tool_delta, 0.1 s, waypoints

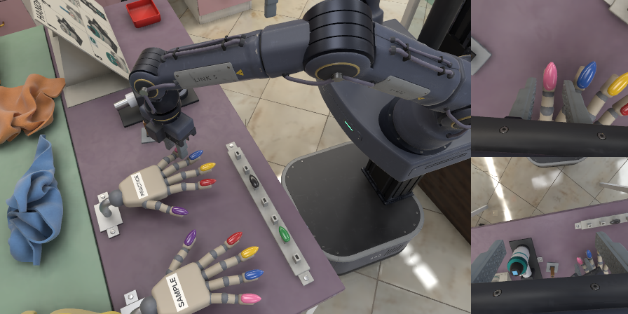R 27 389 644, 0 100 0, 33 0 -95, 110. L -162 652 474, 0 100 0, 78 0 -63, 32. Base. Camera 716, -4 82 56, 100 4 0

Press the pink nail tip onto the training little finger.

R500500500500500500500 L500500500500499500500 B501500500
